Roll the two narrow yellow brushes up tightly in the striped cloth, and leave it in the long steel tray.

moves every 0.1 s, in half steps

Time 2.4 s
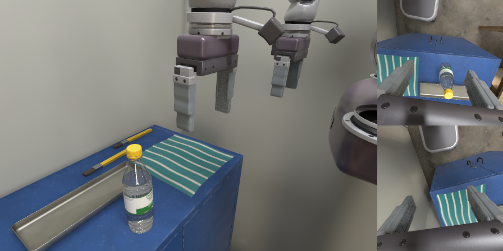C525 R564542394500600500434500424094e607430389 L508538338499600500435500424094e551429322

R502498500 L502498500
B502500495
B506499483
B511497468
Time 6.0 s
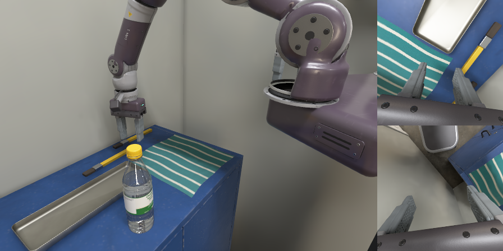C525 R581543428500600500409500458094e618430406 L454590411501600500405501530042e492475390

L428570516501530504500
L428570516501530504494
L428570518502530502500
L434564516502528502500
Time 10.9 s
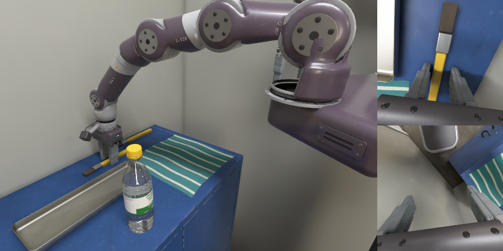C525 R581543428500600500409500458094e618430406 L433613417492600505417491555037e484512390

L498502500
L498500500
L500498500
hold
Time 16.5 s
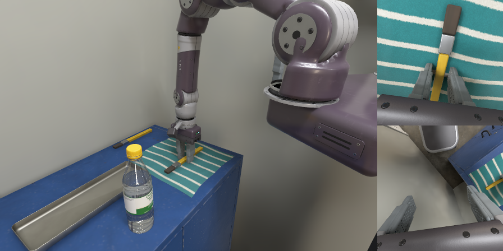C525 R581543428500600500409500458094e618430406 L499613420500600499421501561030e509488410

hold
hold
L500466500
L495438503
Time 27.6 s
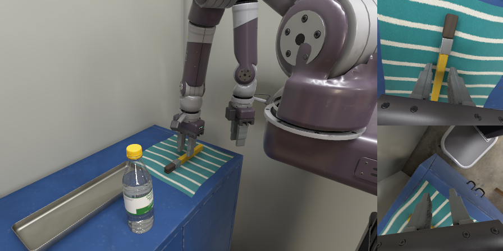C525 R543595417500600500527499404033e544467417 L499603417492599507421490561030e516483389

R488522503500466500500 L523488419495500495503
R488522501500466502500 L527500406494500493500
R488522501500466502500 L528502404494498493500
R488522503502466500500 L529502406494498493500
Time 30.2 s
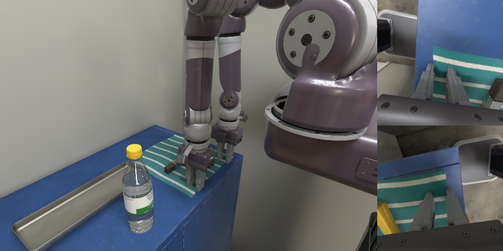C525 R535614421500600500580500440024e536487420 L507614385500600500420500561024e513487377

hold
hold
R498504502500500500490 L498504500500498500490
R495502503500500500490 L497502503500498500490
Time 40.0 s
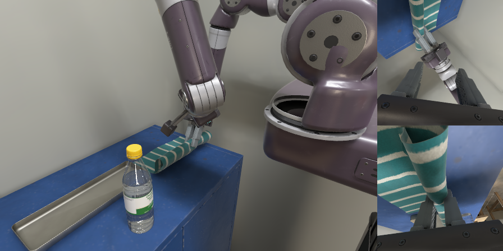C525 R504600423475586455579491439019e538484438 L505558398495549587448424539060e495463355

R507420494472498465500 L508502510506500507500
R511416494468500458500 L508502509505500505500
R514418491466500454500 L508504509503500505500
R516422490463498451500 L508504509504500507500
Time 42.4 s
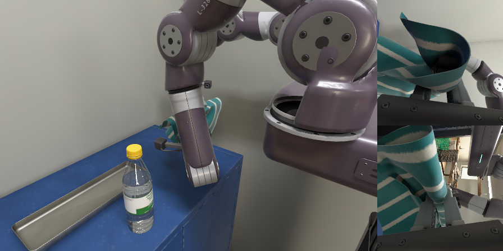C525 R513565417536527411524405481019e536504441 L500563410484477596525405482028e501509360

hold
hold
L502498500
hold
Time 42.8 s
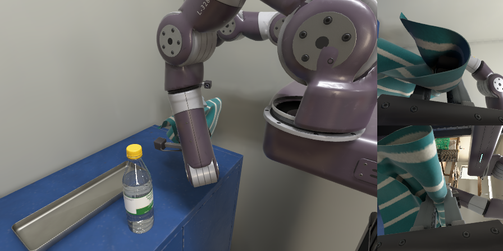C525 R513565417536527411524405481019e536504441 L500563410484477596525405482028e501508360

hold
hold
hold
hold
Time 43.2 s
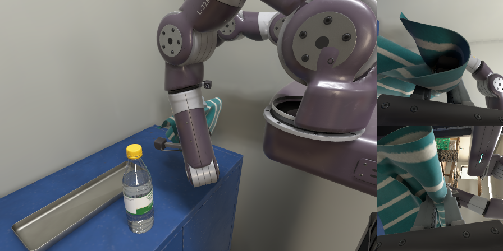C525 R513565417536527411524405481019e536504441 L500563410484477596525405482028e501508360

hold
R502498498498500500524
hold
hold
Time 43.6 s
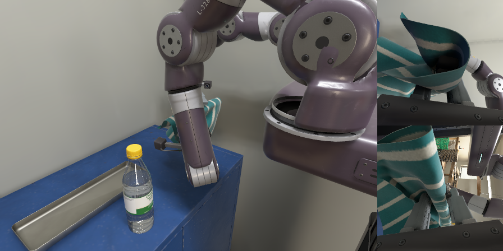C525 R513565417536527410524405481043e536504441 L500563410484477596525405482028e501509360

R504498499
R504498499500500502517
R505504487509504512500 L502500498492500490500
R508512472518506527500 L500502498480500474500
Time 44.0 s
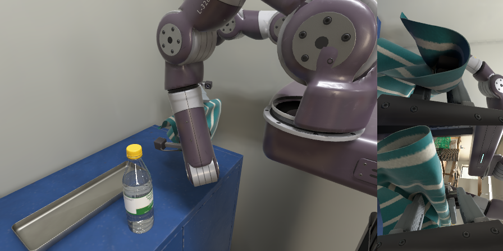C525 R513566416533530411528406479060e536500441 L499563410483481597522404484028e501507360

R509512476525508538500 L502504498474500465500
R504506491528508543500 L504506499471500461500
R497502503529508547500 L504508499468500456500
R493504508530508553500 L502508500463500453500
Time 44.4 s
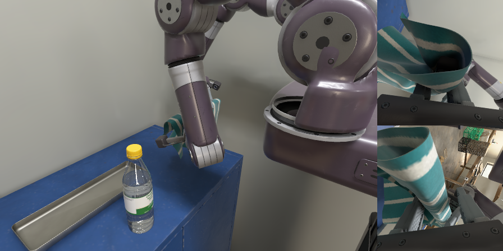C525 R513568413514554417553425460060e539480439 L499565410481507598492401506028e500493360

R491504508533508558500e516454497 L504510499460500447500e514406489
R489500506534508564500e538420488 L505510497457500444500e516402488
R491496506540508569500e538426486 L509508494452500441500
R493498508544504572500e533442485 L511508494449502433500
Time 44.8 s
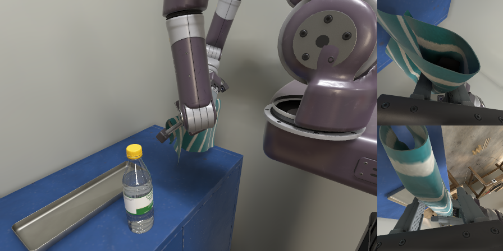C525 R511568414478572434576470442060e547463437 L500567409492544589452420536028e503473359

R495500507548500569500e525462484 L511508494449502433500
R493498508549500565500 L509506492451500435500
R491496508551500565500 L510504492451500435500
R491496508554500568500 L510502492448500431500
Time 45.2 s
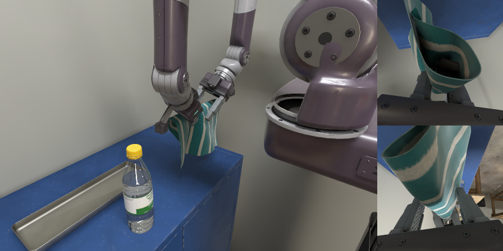C525 R509568415441570460576531443060e551459434 L503568408523570567423470557028e500460360

R491494508556500572500 L510500492446500430500
R490490510554500572500e472586510 L512500491446500430500e475512518
R491490508554500570500 L514498489448502431500e463556526
R493488506549502567500 L512496489451502435500e457570530
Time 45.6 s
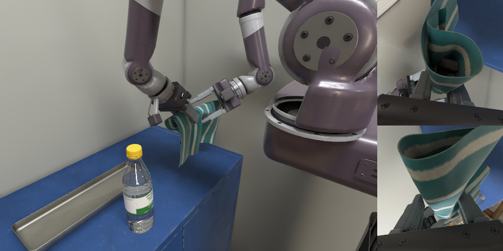C525 R508567417411542483546583467060e547476435 L505568406560570538425534556028e493466366

R493486504544502562500 L510494492454500438500
R496486501541500559500 L512492491459500443500
R498486498536500554500 L513490493464500448500
R499488496533500548500 L511490496468498454500
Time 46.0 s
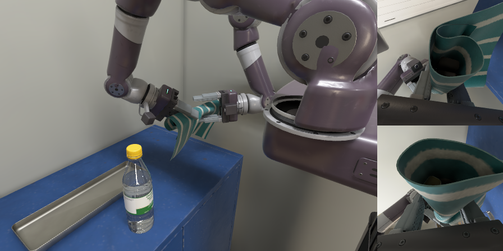C525 R506565418401506492506600497060e544497435 L506567405586548518449577538028e486482371

R499490496530498545500 L509492496470498457500
R500490498527498541500 L507492496473500459500
R502490498521500532460 L506492499479500468500
R505494497512500516460e545512472 L506494499488500484500
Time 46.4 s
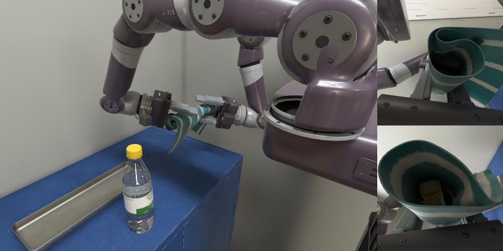C525 R506563418403479489477596517043e552508430 L507566404596525511473594520028e483496373

R503496497503500503460
R502498500500500500490
R502500500500500498490
R500500500500500498490
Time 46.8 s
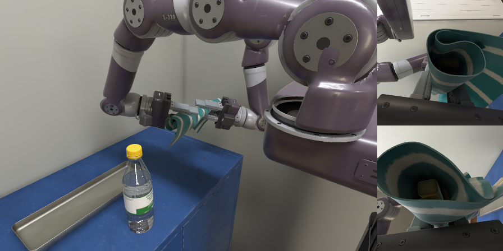C525 R506563418403477489475595518024e555509428 L507565404597523510475595518028e483497373

hold
hold
R503498497502502500500
hold
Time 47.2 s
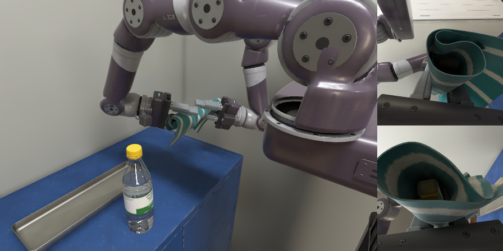C525 R506563418403477489476595518024e555508428 L507565404597523510475595518028e483497373

hold
hold
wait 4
L502498498500498500524
hold
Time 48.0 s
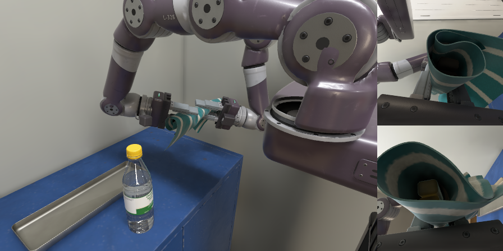C525 R506563418403477490476595518024e555508428 L507565404597523511476595519035e483497373

hold
L502500500
R504498499494500493500 L502500500506500507509
R502502500483500479500 L500502500517500521500
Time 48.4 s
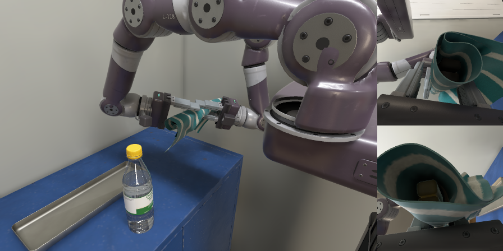C525 R506563417403480490478596517024e555507428 L507566404596525511474594520061e483496373

R502504500475500469500 L500504500526500533500
R502504498471500461500 L498504500529500541500
R502506498468500458500 L496504501532500544500
R504508499466500454500 L494504501535500548500
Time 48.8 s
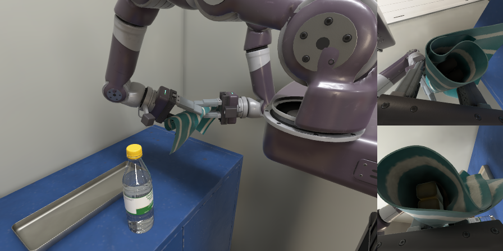C525 R506565417401505492506600496024e555494428 L506567405586547520449577539061e486482370

R504510499460500449500e517412494 L495504503538500551500e510458490
R503510497457500444500 L493502504541500557500
R507510494454500440500 L493500504545500564500
R509508492451498435500 L493498504547500568500
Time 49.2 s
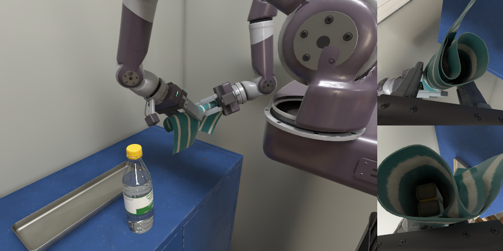C525 R507567417410541484544583465024e558475427 L504568406560569539425534556061e493466365

R508506490448498431500 L491498506551500567500
R510506492448498429500 L491498506552502569500e533474474
R510506492448498429500 L491498504552500571500e530496477
R510504492446500430500 L491496506553500573500e524522480
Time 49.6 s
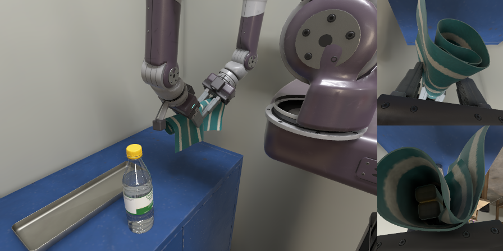C525 R509569415441570460576531442024e556461430 L502568407523570567424471557061e500460359

R510502492446500430500 L490494508555500574500
R512500491446498430500 L490492508554500572500
R514498491448498431500 L489490506552498571500
R515496493453500434500 L491486506551498567500
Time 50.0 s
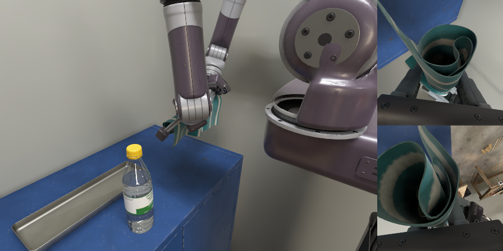C525 R511569413479570431575466443024e548466437 L500567409492543590455418535061e502473358

R514494491456500438500 L495486505548500561500
R512492491458500446500e483546514 L498486502544500554500e490598508
R509492492461500451500e474582522 L500486502542500550500
R507494492462500455500 L500486502539500547500
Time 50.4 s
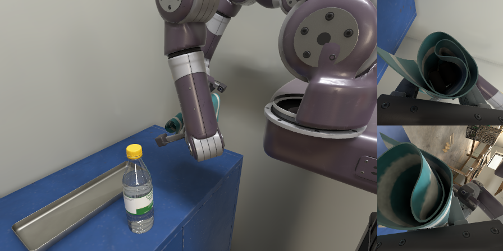C525 R513567413505549413551424460024e541481442 L499565409481507598495400506061e501494359

R507492492464500459500 L500488502536500541500
R505490495469502462500 L502488502533500538500
R505494495475502469500 L504490499525500531460
R503496495486500485500 L503494497514500515460e510524492
